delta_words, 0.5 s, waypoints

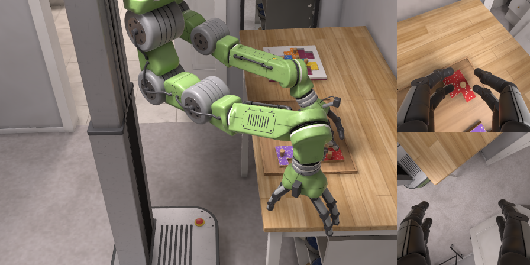R 206 855 742, 4 100 0, 82 -3 -57, 126, tips 18 -74 147, 18 74 147, -18 74 147, -18 -74 147. L 364 940 1091, 51 81 -28, -50 1 -87, 37, tips 18 26 147, 18 -27 147, -18 -27 147, -18 27 146. Base. Camera 1923, -3 63 78, 100 4 0

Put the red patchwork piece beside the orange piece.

R right 0 L right 1 down 2 tipaway 0 open 1t500501500i500500500m500500500r500500500 B500500500
